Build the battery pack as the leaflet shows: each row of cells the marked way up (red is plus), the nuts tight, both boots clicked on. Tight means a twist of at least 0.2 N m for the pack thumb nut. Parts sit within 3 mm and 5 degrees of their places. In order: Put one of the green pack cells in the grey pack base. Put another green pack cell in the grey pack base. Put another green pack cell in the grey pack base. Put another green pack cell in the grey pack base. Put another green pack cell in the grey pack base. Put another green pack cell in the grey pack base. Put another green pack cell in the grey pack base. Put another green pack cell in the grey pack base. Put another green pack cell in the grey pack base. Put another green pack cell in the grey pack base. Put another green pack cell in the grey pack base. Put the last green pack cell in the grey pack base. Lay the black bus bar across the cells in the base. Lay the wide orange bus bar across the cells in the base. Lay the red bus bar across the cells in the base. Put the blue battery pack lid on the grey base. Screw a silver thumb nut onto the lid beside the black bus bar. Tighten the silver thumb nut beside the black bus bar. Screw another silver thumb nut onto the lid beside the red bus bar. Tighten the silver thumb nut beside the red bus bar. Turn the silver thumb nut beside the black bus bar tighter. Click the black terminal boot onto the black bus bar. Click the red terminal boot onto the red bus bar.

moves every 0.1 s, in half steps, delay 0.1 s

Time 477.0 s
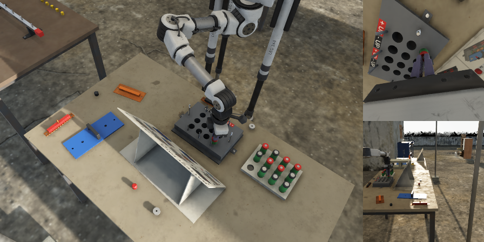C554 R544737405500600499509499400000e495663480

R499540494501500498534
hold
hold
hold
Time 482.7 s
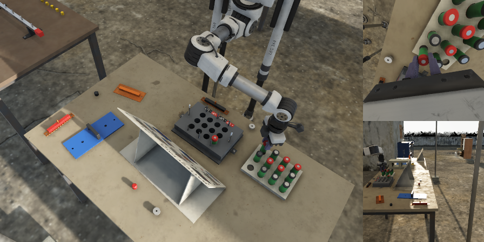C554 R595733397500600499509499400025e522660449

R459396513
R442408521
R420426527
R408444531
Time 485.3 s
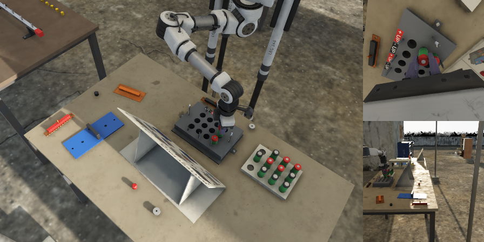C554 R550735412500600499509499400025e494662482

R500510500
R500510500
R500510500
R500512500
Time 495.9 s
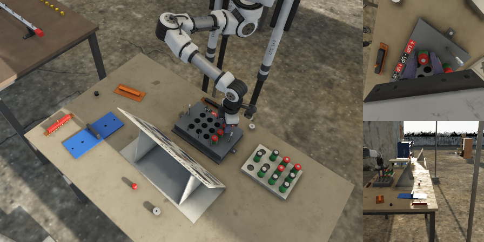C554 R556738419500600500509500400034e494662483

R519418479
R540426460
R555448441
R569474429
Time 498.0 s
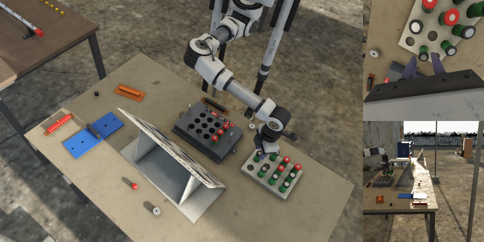C554 R588740387500600500509500400038e521667448

R500520500
R500510500
hold
hold
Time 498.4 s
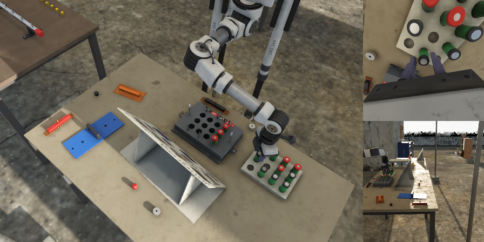C554 R588743387500600500509500400038e521668447

R500500500500500500462
hold
hold
hold
hold
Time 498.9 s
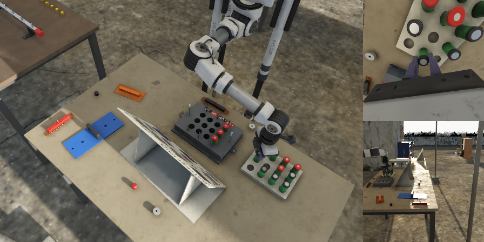C554 R588743387500600500509500400025e522668447

hold
R500474500
R497448501
R491418503
R482404509
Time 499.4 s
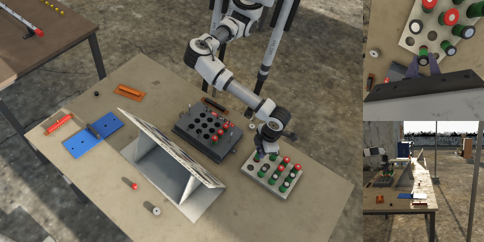C554 R587734387500600500509500400025e521664449

R464400517
R446410526
R427428532
R415444538
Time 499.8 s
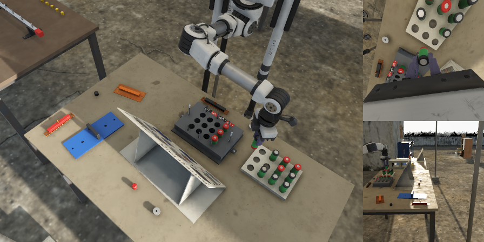C554 R577716392500600499509499400025e514654458

R407462543
R403474545
R400488545
R400498545
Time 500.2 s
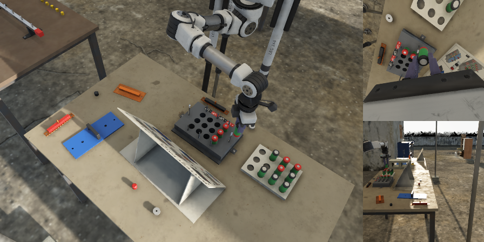C554 R557710401500600499509499400025e502652473

R404520543
R411540541
R430568532500500500500
R451584525
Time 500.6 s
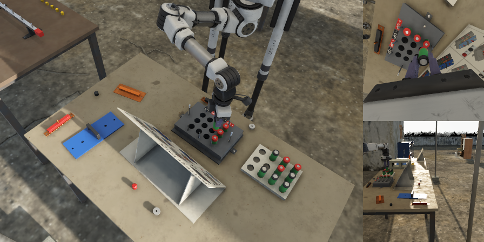C554 R539718409500600500509500400025e494656487

R474582513
R488564506500500500500
R497534501
R500512500
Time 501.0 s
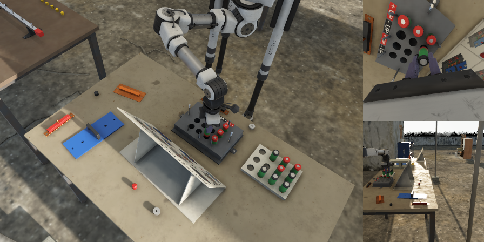C554 R536731410500600500509500400025e492662489

hold
hold
R500502500
R500506500
R500510500
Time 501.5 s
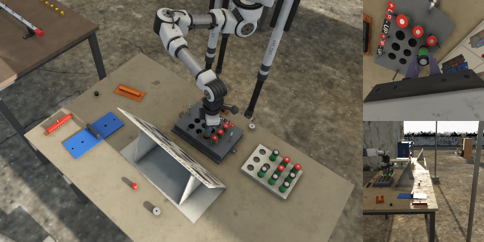C554 R536731410500600500509499400025e491663489

R500512500
R500512500
R500512500
R501510498
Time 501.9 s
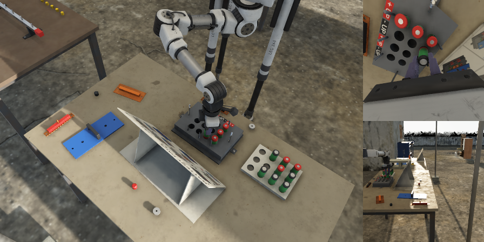C554 R536734410500600500509500400025e491664489

R501510498
R500510500
R500510500
R502510501
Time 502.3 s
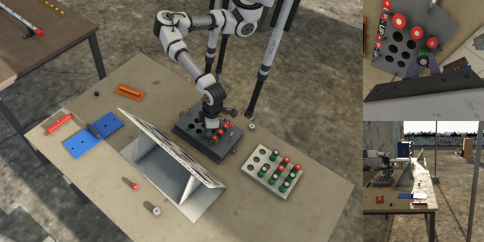C554 R536736410500600500509500400025e491666489

R502510501
R500512500
R500510500
R500510500
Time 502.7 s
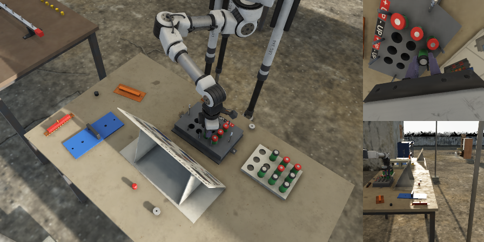C554 R536739410500600500509500400025e491667488

R500510500
R500512500
R500512500
R500510500
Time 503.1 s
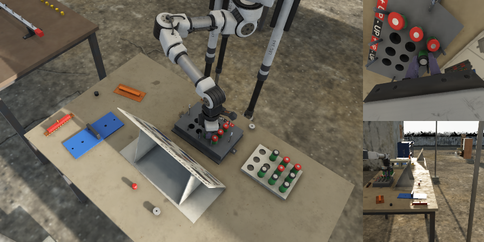C554 R536741410500600500509500400025e491668488

R500508500500500500515
R500506500500500500509
hold
hold
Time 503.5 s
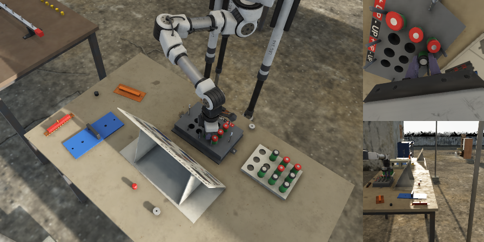C554 R536742410500600500509500400025e491668488

hold
hold
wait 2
R500474500
R502446497500500500504
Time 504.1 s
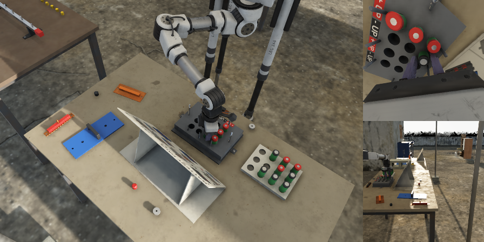C554 R536742410500600500509500400034e491668488

R517422485
R537420472
R562436453
R579460438
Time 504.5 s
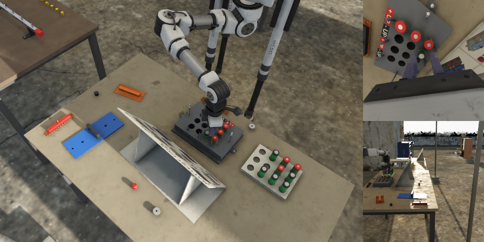C554 R541727406500600499509499400037e495660482

R592482430
R594496427
R593504428
R593508428
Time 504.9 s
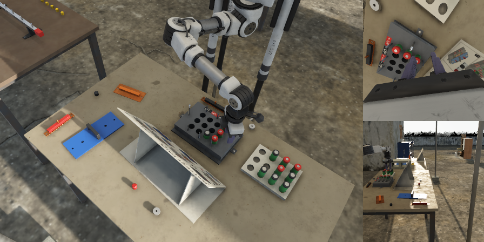C554 R559724393501600500509500400038e507660463

R593510428497500501500
R593514428
R589522431
R584530434
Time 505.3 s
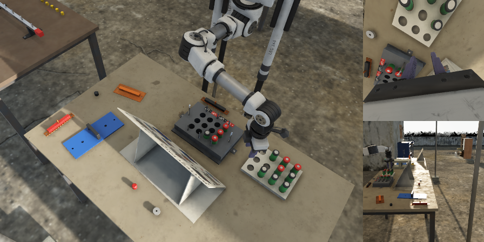C554 R576725380500600500509500400038e519662451

R559542453
R533548474
R511534491
R502514497
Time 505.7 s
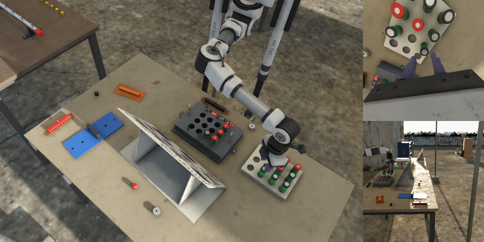C554 R589734370500600500509500400038e532668441

hold
hold
R500510500
R500520500
